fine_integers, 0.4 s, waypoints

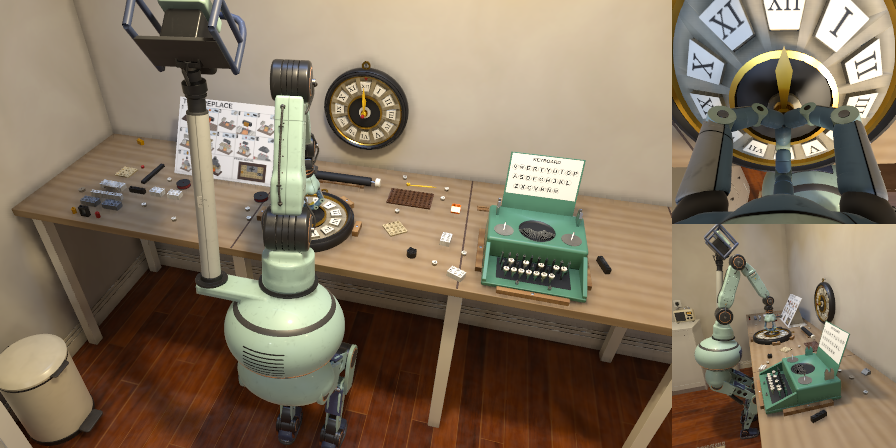R 302 70 834, 1 0 -100, -53 -85 0, 0, tips 0 -8 129, 7 4 129, -7 3 129. Base. Camera -1045 -431 1858, 77 23 -60, 27 -96 -2
30230,7016,83401,-30188,8665,-157,0,0,-822,12923,746,350,12914,-668,268,12876,0,0,0

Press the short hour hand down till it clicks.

30287,7046,83479,-30092,8625,-34,2007,0,-1818,13095,1554,935,13103,-1562,837,13054,22,26,-1
